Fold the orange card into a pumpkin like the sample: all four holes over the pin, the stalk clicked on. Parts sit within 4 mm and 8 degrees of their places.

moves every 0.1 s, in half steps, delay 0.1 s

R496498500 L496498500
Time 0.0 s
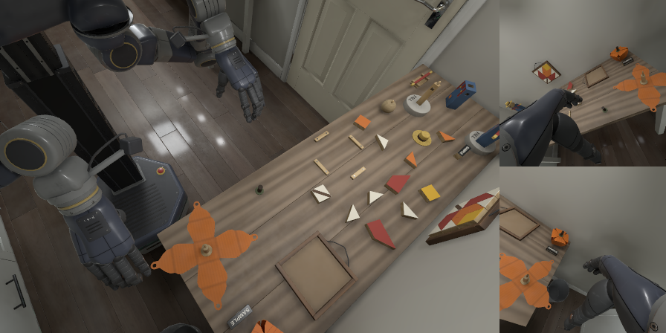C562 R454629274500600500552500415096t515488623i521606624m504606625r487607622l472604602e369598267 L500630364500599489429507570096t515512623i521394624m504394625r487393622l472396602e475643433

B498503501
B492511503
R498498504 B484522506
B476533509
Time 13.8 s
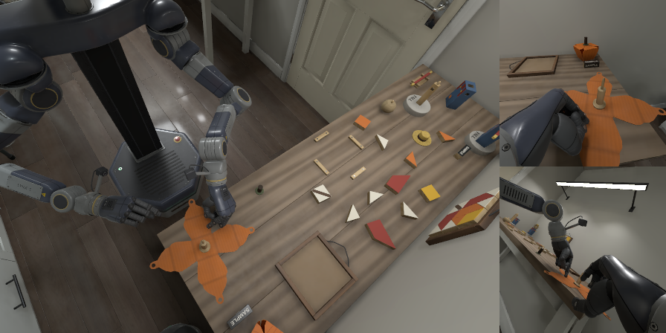C562 R443692309578560484559420488022t515521624i515572625m506544574r490540566l479539560e313678337 L484697304461582458428501569000t521456580i517452625m506457575r490460566l478462560e502684416

L470508534e499512518
L472508534e501510518
L481508523i500501500
hold
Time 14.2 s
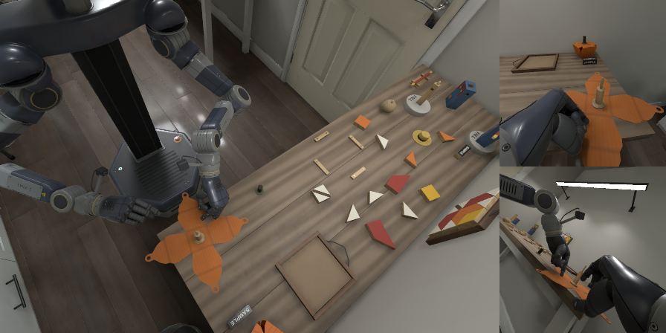C562 R443692309578560484559420488022t515521624i515572625m506544574r490540566l479539560e313678337 L479697310461582458428501569000t521456580i517451625m506457575r490460566l478462560e502687419

Li500502499
hold
R504500504500502500500 Li500503499
R525510523500516500500 L494506504502494502500i499500500
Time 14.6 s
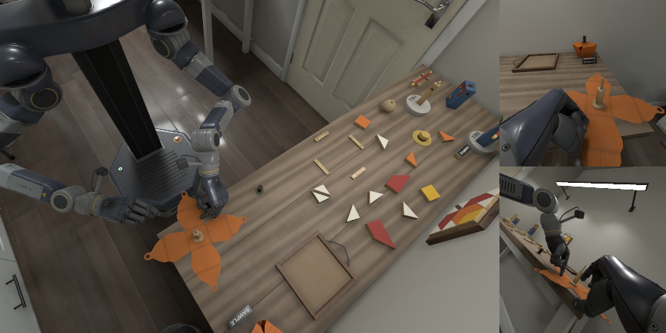C562 R443692309578560484559420488022t515521624i515572625m506544574r490540566l479539560e313679337 L479697310461582458428501569000t521456580i517452624m506457575r490460566l478462560e502687420

R551522543500528500500 L494506506502488502500
R561524551500534500500e585642591 L494506506502486500500i500501499
R559522549500536500500e598628607 L496506506502488500500i500503499
R557514545500532500500e604602610 L495506510502492500500i500501500
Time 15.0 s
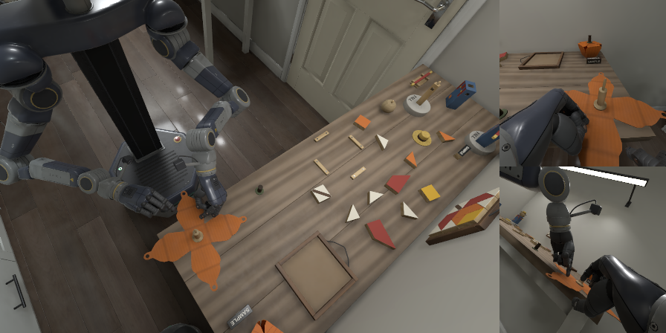C562 R454696316573560468555420476022t515521624i515572625m506544574r490540566l479539560e324700349 L478697311464582455422500563000t521456580i517453624m506457575r490460566l478462560e501688419

R555502543500528500500e604574608 L491504515i499499501
R542484530500520500500e587544579 L493504512i499500500
R527466517500512498500e567524544
R516460503500506500500e544508498 Li500499500
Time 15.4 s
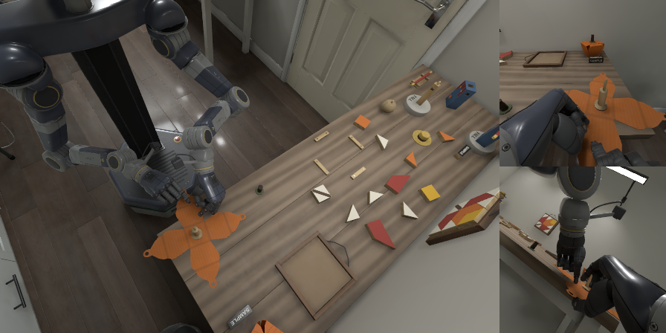C562 R464695323566561455550420466023t515520625i515572625m506544574r490540566l479539560e345717370 L478697312465582454421500561000t521456580i517454624m506457575r490460566l478462560e500688419

R513458485e525492443
R514460469t501502500e515480415 L496506502
R518472457e514478421
R519488455t500504499e511480441 Li499499500
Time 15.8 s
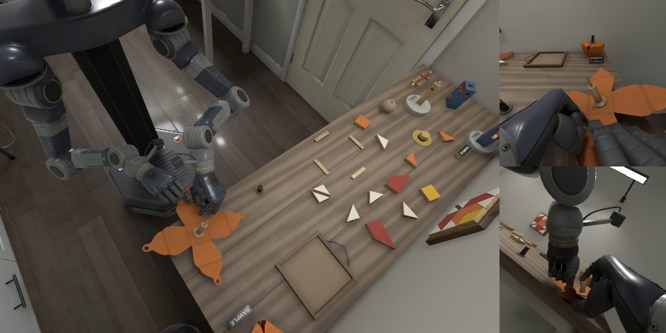C562 R467687319565561455550421465025t516518625i515572625m506544574r490540566l479539560e352716362 L478697312466582454421501561000t521456580i518455624m506457575r490460566l478462560e501688419

R518506457t499505499e508486463
R512514469t500506499e505494484
R505508486t500506499e502498494 Li499496501
R495494510e498502506
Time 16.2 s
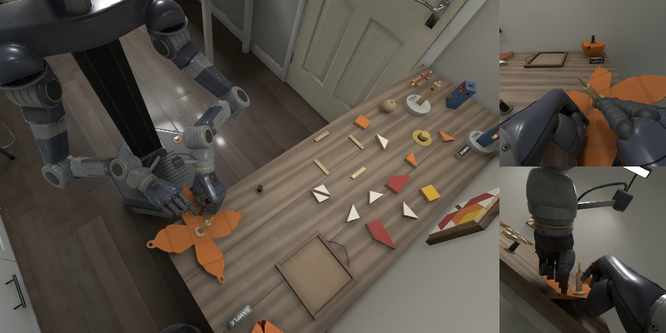C562 R471689310565561455550421465024t514519624i515572625m506544574r490540566l479539560e354713353 L478697312466582454421501561000t521456580i518455623m506457575r490460566l478462560e501688419

R480480539t501506500e493508522 Li499495502
R469476558e488516541
R464484564e485520559 Li499496501
R465498558e482520569 L494502502i499495502
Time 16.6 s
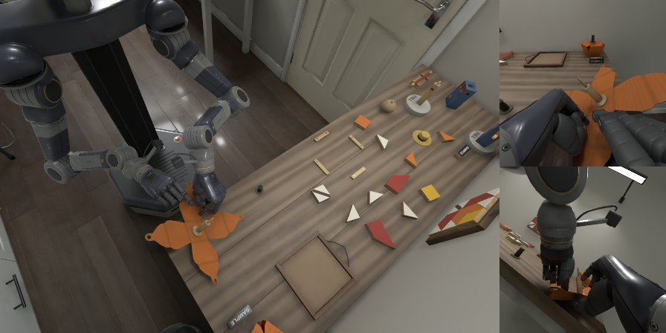C562 R466685319565560454549420465020t514523624i515572625m506544574r490540566l479539560e353715358 L478697313465582454421500561000t521456580i517454624m506457575r490460566l478462560e501688419

R471510548e477512559 L496490502
R480520537t501500500e470502534 L512480493i499495502
R487532525500500500500t500498500e467496512 L547480473i499498501
R493540514t500496500e466492500 L570492454i500501500
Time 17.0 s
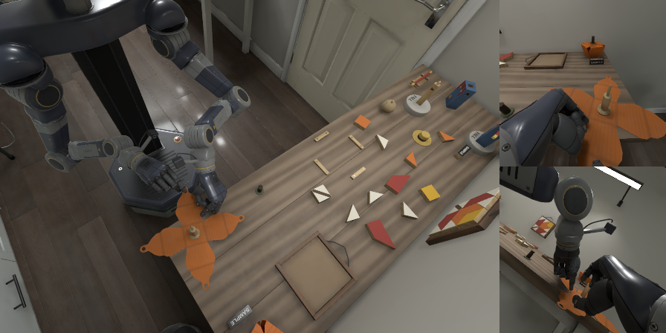C562 R461688328565560454549420465018t515525624i515572625m506544574r490540566l479539560e348717370 L480695311465582455421500561000t521456580i517450625m506457575r490460566l478462560e501687418

R498544504e474492495 L565504444
R504540494 L545512451
R505528486 L521518475
R509516477 L506518496
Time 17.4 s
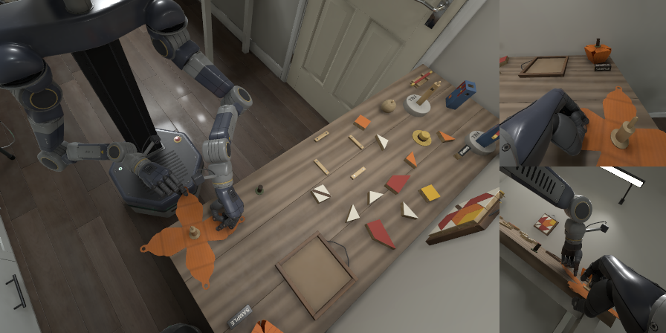C562 R461697328565560454549420465022t515521624i515572625m506544574r490540566l479539560e342716370 L492696300465582455421499561000t521456580i517452625m506457575r490460566l478462560e502682413

R512508469
R516502461 L498506502i500501500
R519498453
R519490455 Li500499500
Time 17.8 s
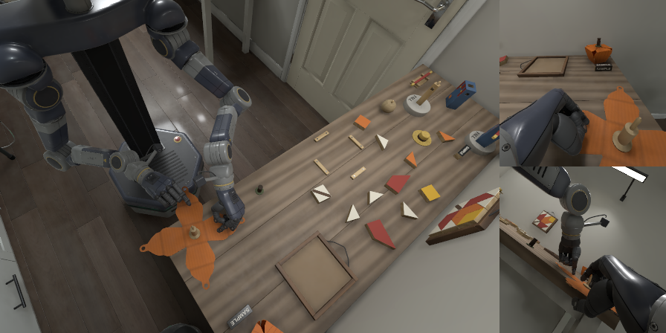C562 R464698320565561454549420465022t515521624i515572625m506544574r490540566l479539560e346717371 L493697300465582454421500561000t521456580i517453624m506457575r490460566l478462560e502682413

R512478469 L496506502500500500500
R505466480 L496504504
R503460486
R505458486
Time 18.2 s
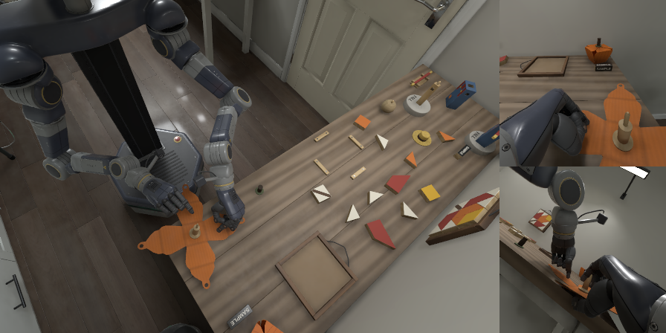C562 R467693314565561454549420465022t515521624i515572625m506544574r490540566l479539560e350716361 L493698300465582454421500561000t521456580i518454624m506457575r490460566l478462560e502683414

R505460484500504500500 Li499497501
R507462482500506500500
R509468481
R507476480498504498500 Li499496501
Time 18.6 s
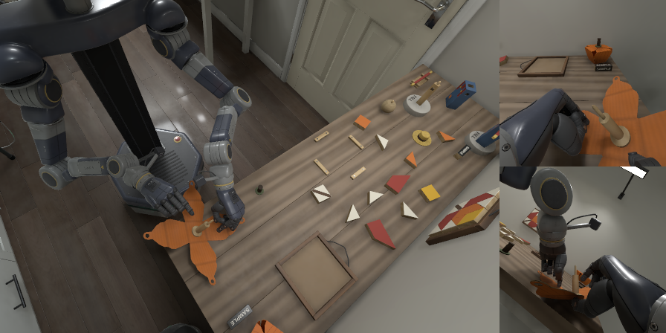C562 R469685310564561453549421464023t515520624i515572625m506544574r490540566l479539560e353712351 L493697300465582454421501561000t521456580i517454624m506457575r490460566l478462560e502683414

R507484480
R507488484t500502500
R505492488500500500500 Li499495502
R504498492
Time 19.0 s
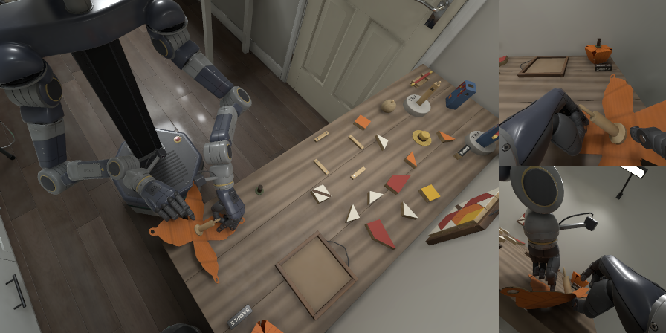C562 R470682305564560452548420464023t515520624i515572625m506544574r490540566l479539560e355709345 L493697300465582454421501561000t521456580i518454624m506457575r490460566l478462560e502683414

Rt500503500
R500498500
Re498494492 Li499497501
hold
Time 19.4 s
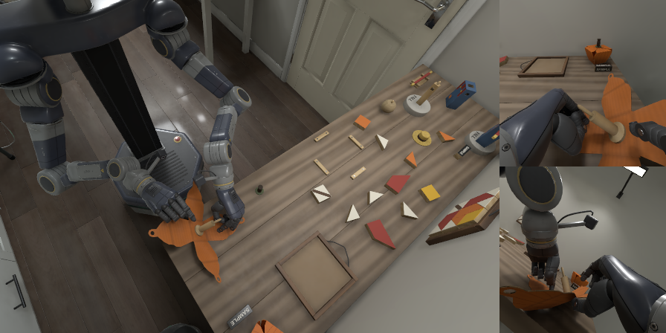C562 R471681305564560452548420463023t515520625i515572625m506544574r490540566l479539560e356708344 L493697300465582454421501561000t521456580i517452624m506457575r490460566l478462560e502683414

hold
R495506510500508500500t500503499 Li499496501
R491514519500516500500
R491518525
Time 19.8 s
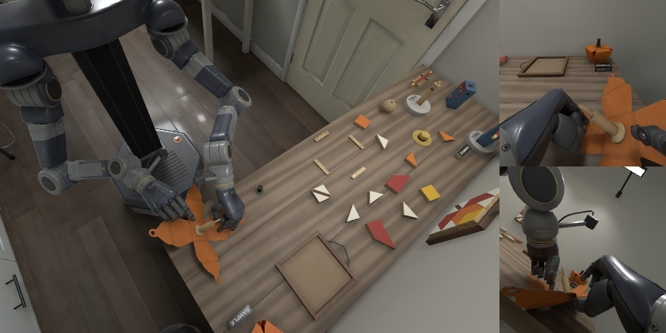C562 R470682306562560449546420461021t514522624i515572625m506544574r490540566l479539560e356709345 L493697300465582454421501561000t521456580i517453624m506457575r490460566l478462560e502683414

R489522525500500500500t501501500 L498506502i499494502
R487526527500496500500
R488530529500496500500
R489534527t501499500
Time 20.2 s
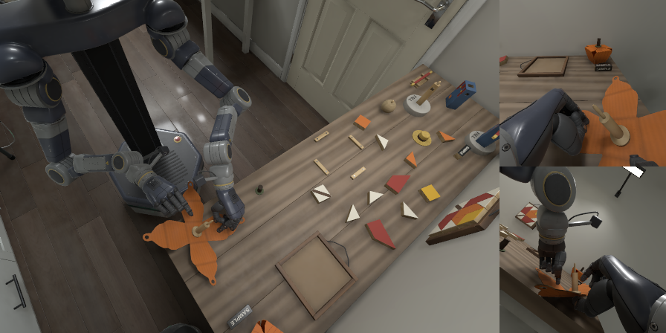C562 R468688311561560448546420461020t515523624i515572625m506544574r490540566l479539560e355714355 L493697300465582454421501561000t521456580i517452624m506457575r490460566l478462560e502683414

R489534523t500498500
R489532523e491516561
R489530523
R489522523500498500500e495508558
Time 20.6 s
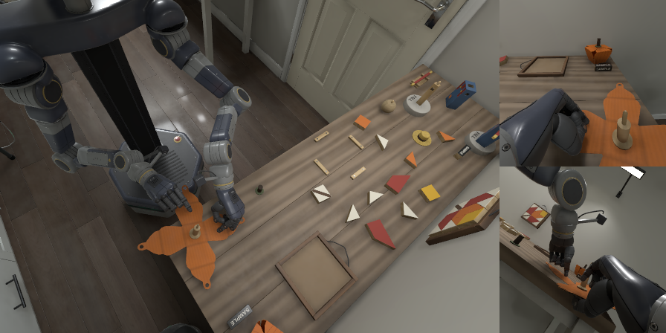C562 R465695316561560449546420461022t515521624i515572625m506544574r490540566l479539560e353718370 L493697300465582454421501561000t521456580i517452624m506457575r490460566l478462560e502683414

R487512525500496500500e484500529
R485508527500496500500e470496496
R486506531500496500500e463492476
R491504525e473492479
